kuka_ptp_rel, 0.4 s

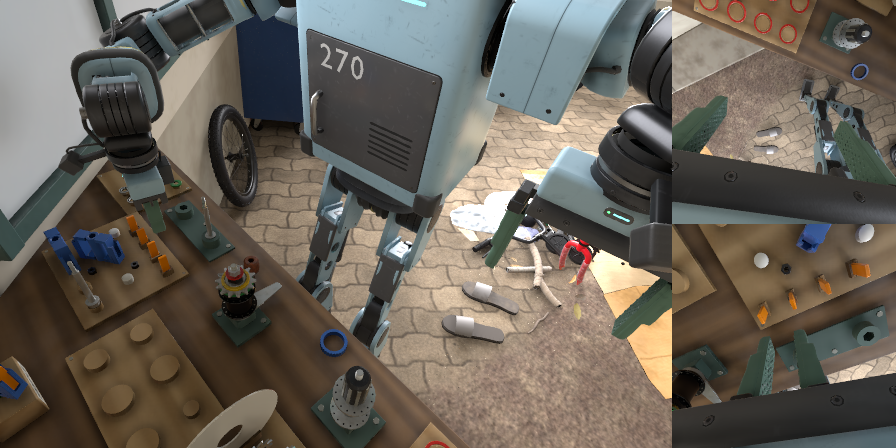R joints 63 39 -66 107 66 -98 81, 411 -185 939, 0 1 -100, -34 -94 -1, 22. L joints -10 107 27 126 109 -88 42, 307 380 1149, 0 0 -100, 0 -100 0, 110. Torso joints 520. Base. Camera 626 336 1427, -60 -40 -69, -62 78 8

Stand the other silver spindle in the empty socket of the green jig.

R: PTP_REL {A1 8.79, A2 -8.15, A3 0.31, A4 -21.42, A5 1.97, A6 -0.06, A7 -12.21}
L: PTP_REL {A1 0.41, A2 -0.19, A3 0.09, A4 0.14, A5 0.02, A6 -0.28, A7 0.10}
SET_torso({t1 -0.9})
